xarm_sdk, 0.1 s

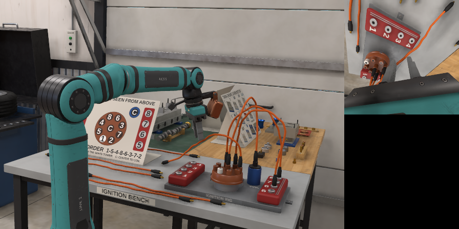R 582 -136 183, 15 -16 -98, 74 68 0, 30. Base. Camera -795 -722 539, 87 45 -18, 46 -88 5
arm.set_servo_cartesian([581.7, -135.9, 183.0, -179.8, 12.6, 132.5])
arm.set_gripper_position(231)
base.move(0.0, 0.0, 0.0)

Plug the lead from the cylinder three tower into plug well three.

arm.set_servo_cartesian([637.1, -102.7, 168.5, -180.0, 7.5, 112.4])
